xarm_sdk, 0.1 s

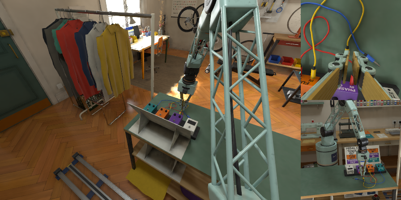R 740 -298 78, 0 0 -100, -72 -69 0, 9. Base. Camera 62 185 777, 75 -23 -62, -29 -96 0
arm.set_servo_cartesian([739.8, -298.1, 78.3, 179.9, 0.1, -46.5])
arm.set_gripper_position(42)
base.move(0.0, 0.0, 0.0)

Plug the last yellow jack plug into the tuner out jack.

arm.set_servo_cartesian([731.4, -307.9, 76.9, 179.8, 0.0, -46.5])
arm.set_gripper_position(0)
base.move(-0.1, 0.0, 0.0)
